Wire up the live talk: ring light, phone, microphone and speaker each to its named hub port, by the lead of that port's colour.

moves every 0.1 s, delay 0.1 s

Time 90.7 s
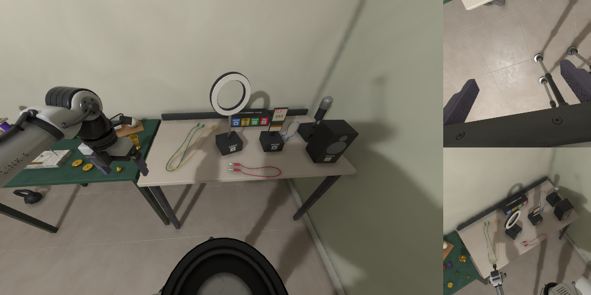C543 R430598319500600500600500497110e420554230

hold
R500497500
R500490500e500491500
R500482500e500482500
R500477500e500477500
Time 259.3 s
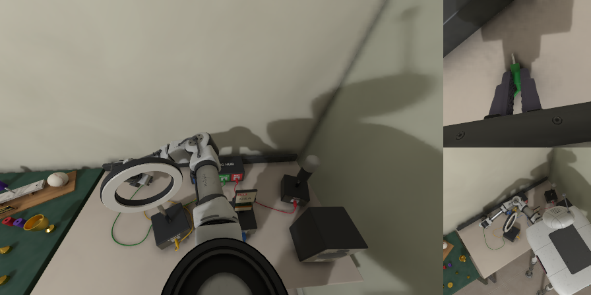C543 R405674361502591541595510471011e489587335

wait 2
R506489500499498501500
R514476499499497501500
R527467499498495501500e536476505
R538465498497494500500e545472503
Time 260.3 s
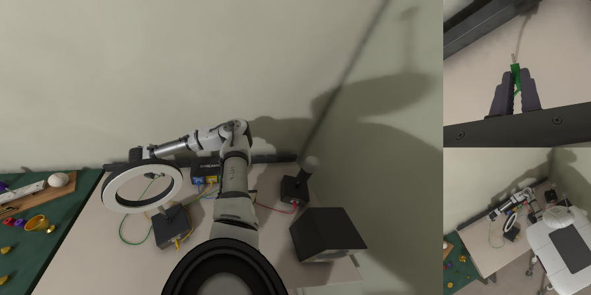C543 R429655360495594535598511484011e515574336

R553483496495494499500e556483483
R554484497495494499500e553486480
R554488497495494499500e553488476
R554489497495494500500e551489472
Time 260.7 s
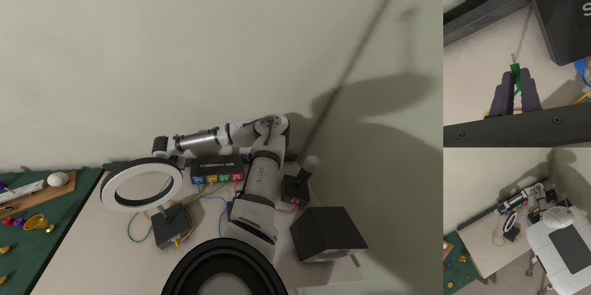C543 R455646359493596527599509494011e545565327

R555491497495495499500e547490470
R555493498495495499500e544492468
R555495498495495499500e541495466
R556496499495495499500e537496465
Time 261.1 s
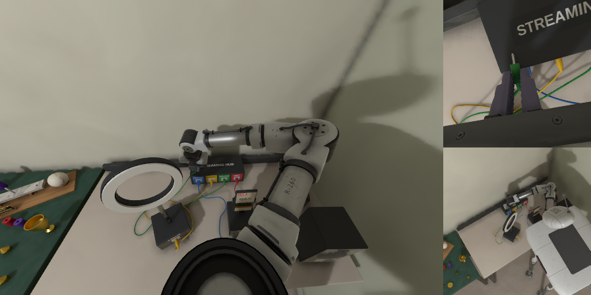C543 R476644358492597521600508500011e560562316

R556498498495496499500e535499464
R555500498496496500500e531500464
R555502497496496500500e528502464
R556503497496496499500e524501465
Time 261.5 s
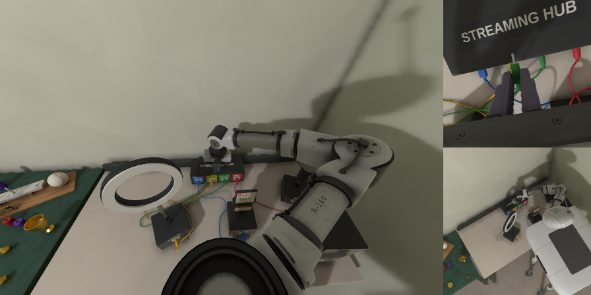C543 R503643357491599513599508507011e578561297

R556504495496497499500e521502466
R555505493497498499500e519503466
R554506490498498499500e517502465
R554507487e516502462
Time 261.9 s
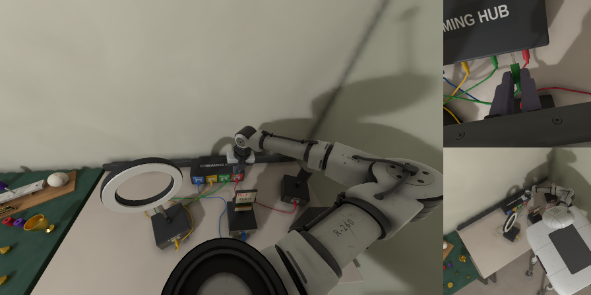C543 R527645354492599509599507510011e587563281

R551505480501500498500e515500457
R548504474503501498500e513498452
R543503467504503497500e510495447
R537502462504505497500e506493445
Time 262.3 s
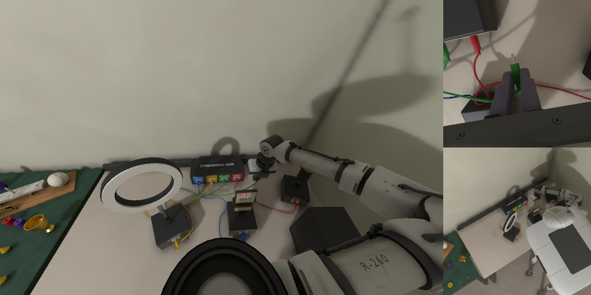C543 R548647344495599513600504509011e593562260

R526501467502506497500
R516500475500506497500
R507500487
R502500496
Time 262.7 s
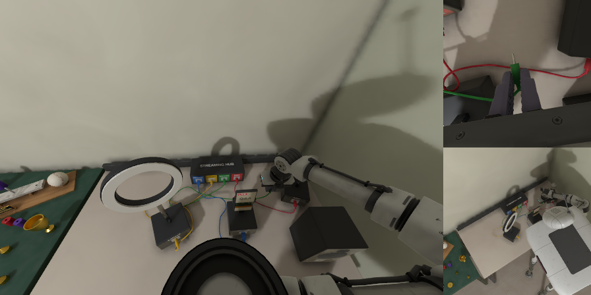C543 R556647333499599515600500502011e593559248

R500500500500501500500
hold
hold
B499500500
B493500500
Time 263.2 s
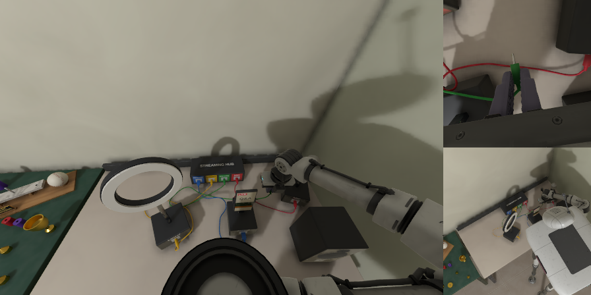C543 R556647333500599515600500501011e593559247

B482499500
B470499500
B458499500
B448499500
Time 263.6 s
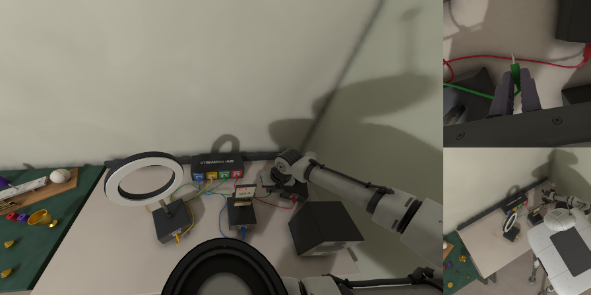C544 R556647333500599515600500501011e593559246

B441498500
B437498500
B435498500
B437499500
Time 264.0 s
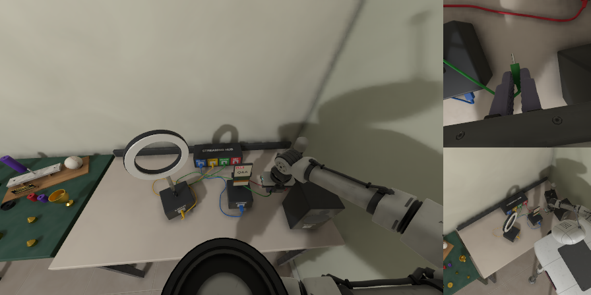C543 R556647333500599515600500501011e593559243

B441499500
B448499500
B456498500
B467499500
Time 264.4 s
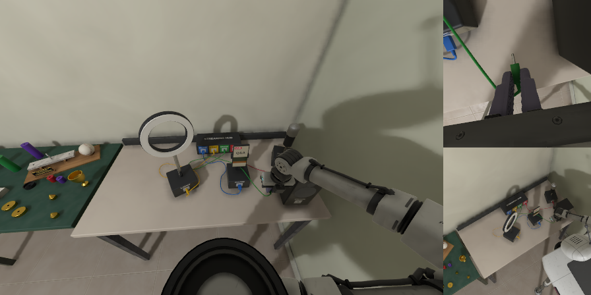C543 R556647333500599515600500501011e593559245

B479499501
hold
hold
hold
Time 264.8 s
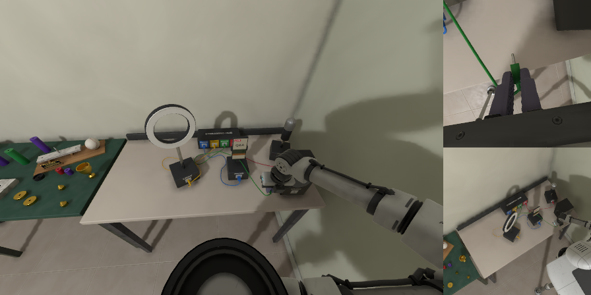C543 R556647333500599515600500501011e593559247

hold
hold
hold
hold
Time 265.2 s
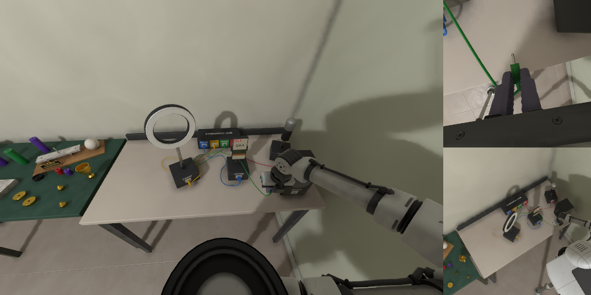C543 R556647333500599515600500501011e593559247

R508505498503500500500
R517511496506500500500
R525515495509500500500
R530516494511500500500
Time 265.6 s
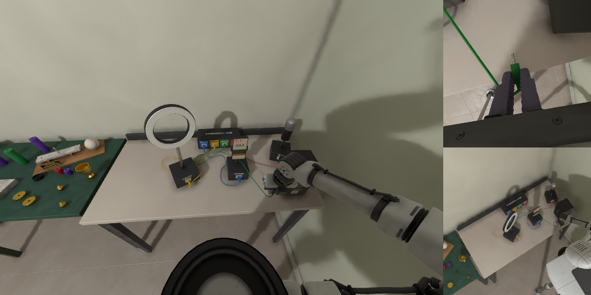C543 R560650332500598521600500501011e594563239

R532518493512499500500e497519461
R530519493512499500500e495519466
R521519496508500500500
R511516498504500500500
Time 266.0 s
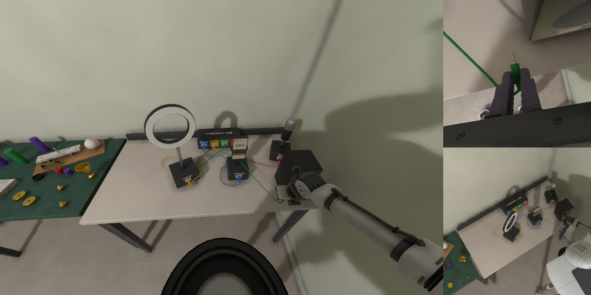C543 R574657329499593537600500501011e593571225

R504510499
hold
hold
hold
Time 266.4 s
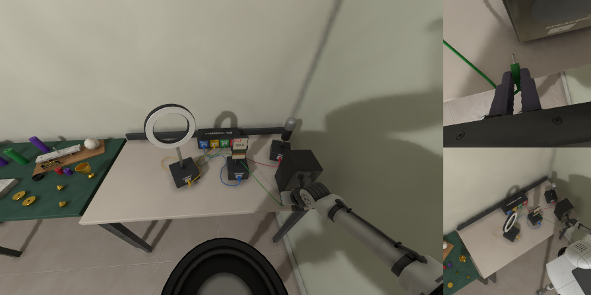C543 R575661329499592539600500502011e593573224

R517503503
R534506505
R541508506501499500500e501503503
R539508505e501504503
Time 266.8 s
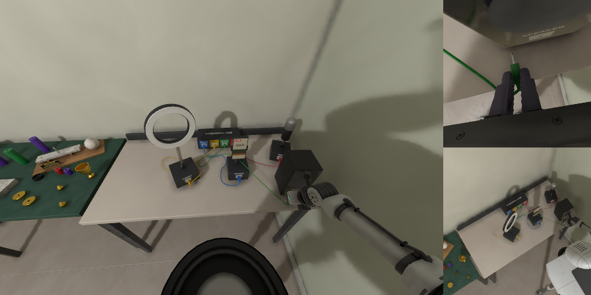C543 R584663331499592539600501502011e593574224

R524507505500499499500
R508505506
hold
hold
